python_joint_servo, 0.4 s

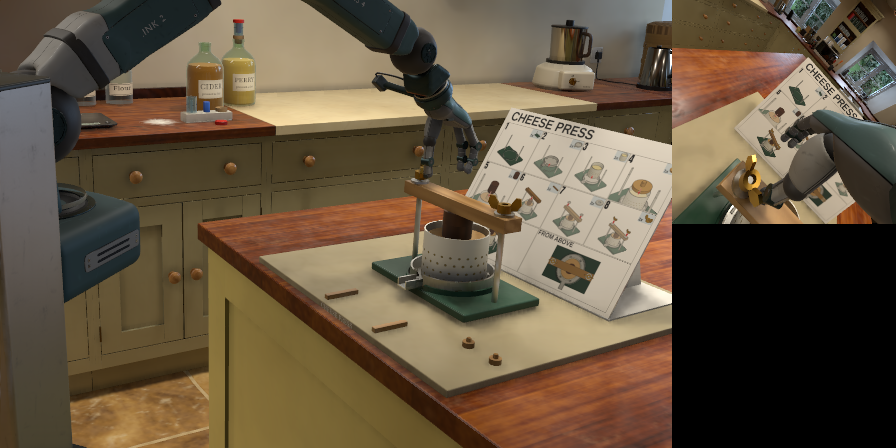R joints 34 48 71 25 0, 668 -386 201, 0 0 -100, 83 -55 0, 74, tips 13 2 124, 21 91 126, 4 91 125. Torso joints 780. Base. Camera -726 -639 530, 91 29 -30, 32 -95 4
arm.servo_j([0.587, 0.833, 1.232, 0.431, -0.002])
arm.gripper.move(0.074)
arm.move_thumb(0.013, 0.002, 0.124)
arm.move_index(0.021, 0.091, 0.126)
arm.move_middle(0.004, 0.091, 0.125)
torso.move(0.780)
base.move(0.000, 0.000, 0.000)

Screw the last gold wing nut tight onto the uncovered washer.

arm.servo_j([0.587, 0.832, 1.235, 0.429, -0.002])
arm.gripper.move(0.077)
arm.move_thumb(0.016, -0.001, 0.124)
arm.move_index(0.021, 0.090, 0.125)
arm.move_middle(0.004, 0.092, 0.125)
